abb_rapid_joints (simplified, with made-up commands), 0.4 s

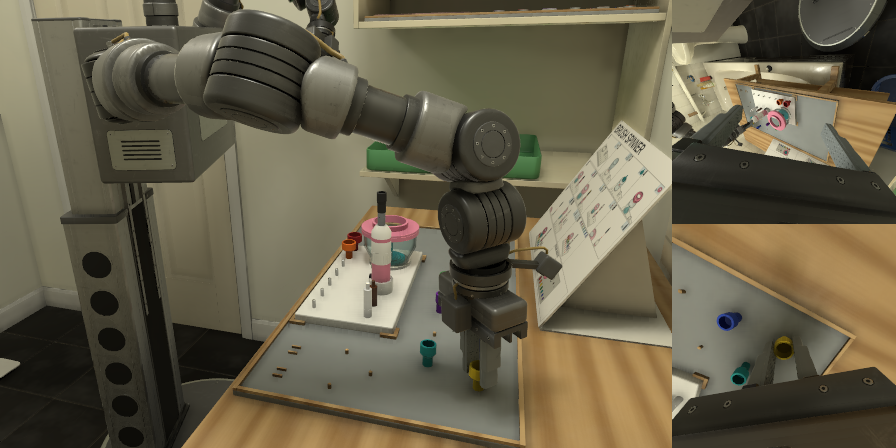R joints 100 50 -125 70 -61 15 -92, 578 -521 39, 8 3 -100, 41 -91 0, 25. L joints 160 -17 146 140 71 34 157, 340 136 331, -6 -59 -80, 51 67 -53, 110. Torso joints 689. Base. Camera 420 -1072 440, -3 94 -35, 100 3 -2
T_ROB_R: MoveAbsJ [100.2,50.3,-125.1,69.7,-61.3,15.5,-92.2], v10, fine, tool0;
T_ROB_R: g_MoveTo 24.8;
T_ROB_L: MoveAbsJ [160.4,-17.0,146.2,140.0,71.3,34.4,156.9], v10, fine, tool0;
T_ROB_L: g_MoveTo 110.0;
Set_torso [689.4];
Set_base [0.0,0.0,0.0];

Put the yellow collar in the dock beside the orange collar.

T_ROB_R: MoveAbsJ [106.6,55.9,-123.2,83.7,-66.8,10.9,-86.8], v150, fine, tool0;
T_ROB_R: g_MoveTo 19.0;
T_ROB_L: MoveAbsJ [160.5,-17.1,146.2,140.0,71.3,34.4,156.9], v10, fine, tool0;
